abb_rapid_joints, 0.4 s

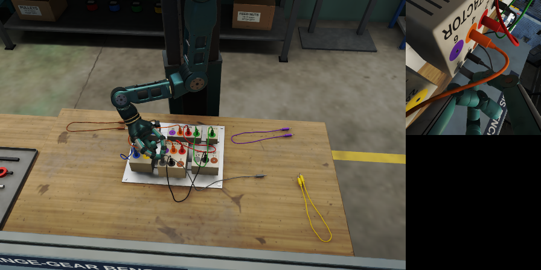R joints 81 -2 94 30 -106 -106, 292 -175 955, 81 50 -30, 28 12 95, 14, tips 0 29 104, 7 4 148, -7 4 148. Torso joints 825. Base. Camera 962 -138 1866, -63 11 -77, 17 99 0
MoveAbsJ [81.1,-1.9,94.1,30.1,-105.6,-106.3], vmax, fine, tool0;
g_MoveTo 14.2;
Set_thumb [0.0,29.4,104.3];
Set_index [7.1,4.1,148.2];
Set_middle [-7.4,4.3,148.2];
Set_torso [824.7];
Set_base [0.0,0.0,0.0];

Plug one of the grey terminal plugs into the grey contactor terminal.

MoveAbsJ [81.0,-2.0,94.1,29.9,-105.6,-106.3], vmax, fine, tool0;
g_MoveTo 29.9;
Set_thumb [0.0,29.4,106.6];
Set_index [18.0,9.9,150.1];
Set_middle [-17.5,10.2,150.3];
Set_base [-0.1,0.0,0.0];
